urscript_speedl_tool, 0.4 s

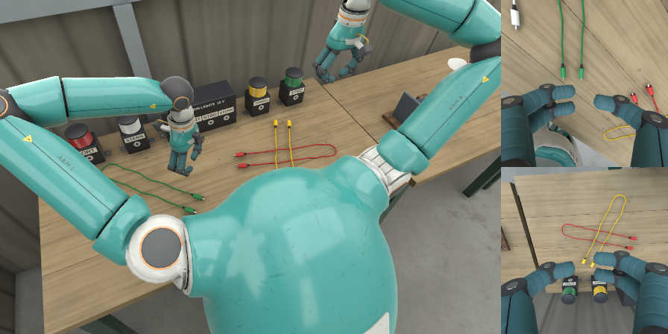R 226 464 659, 0 100 0, -91 0 -42, 22, tips 0 -20 129, 12 19 131, -12 19 131. L -147 642 512, 0 100 0, 41 0 91, 21, tips 0 20 129, 12 -19 130, -12 -19 130. Base. Camera 1614, 2 79 62, 100 -2 0

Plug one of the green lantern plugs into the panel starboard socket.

speedl(in_tool([0.000, 0.000, 0.000, 0.00, 0.00, 0.00]), a=5) # right
rq_move(211) # right
set_thumb([0.000, 0.000, 0.000]) # right
set_index([0.000, 0.000, 0.000]) # right
set_middle([0.000, 0.000, 0.000]) # right
speedl(in_tool([-0.002, -0.005, 0.052, 0.00, 0.00, 0.00]), a=5) # left
rq_move(211) # left
set_thumb([0.000, 0.000, 0.000]) # left
set_index([0.000, 0.000, 0.000]) # left
set_middle([0.000, 0.000, 0.000]) # left
set_base([0.000, 0.000, 0.000])
